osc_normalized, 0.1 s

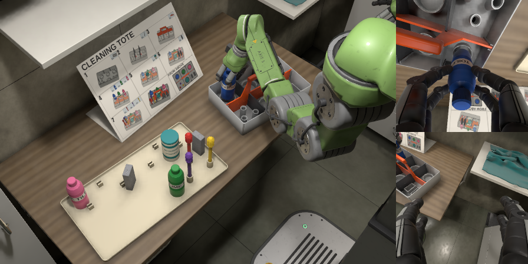R 326 -489 259, 73 15 -67, 36 -92 18, 126, tips 18 -74 147, 18 74 147, -18 74 147, -18 -74 147. L 560 -49 128, 25 1 -97, -5 100 0, 29, tips 19 22 147, 18 -23 147, -18 -22 146, -18 22 146. Base. Camera -79 778 1204, 41 -43 -80, -73 -68 -1

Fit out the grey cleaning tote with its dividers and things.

[0.000, 0.000, 0.000, 0.000, 0.000, 0.000, -1.00, 0.000, 0.000, 0.000, 0.000, 0.000, 0.000, 0.000, 0.000, 0.000, 0.000, 0.000, 0.000, 0.001, -0.001, -0.010, 0.000, 0.000, 0.000, 0.78, 0.000, 0.000, 0.000, 0.000, 0.000, 0.000, 0.000, 0.000, 0.000, 0.000, 0.000, 0.000, 0.000, 0.000, 0.000]
